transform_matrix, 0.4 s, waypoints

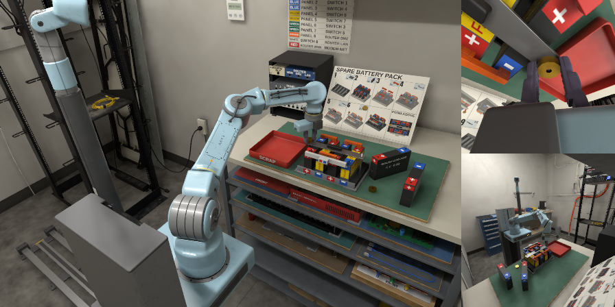R 717 -44 132, 0 -1 -100, -83 55 0, 26. Base. Camera -374 -525 836, 64 54 -54, 60 -80 -9
matrix: -0.553 -0.833 -0.001 0.717 -0.833 0.553 -0.007 -0.044 0.006 -0.003 -1.000 0.132; gripper: 0.026
base: 0.000 0.000 0.000

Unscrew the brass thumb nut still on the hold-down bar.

matrix: 0.365 -0.931 -0.003 0.718 -0.931 -0.365 -0.005 -0.031 0.003 0.005 -1.000 0.133; gripper: 0.000
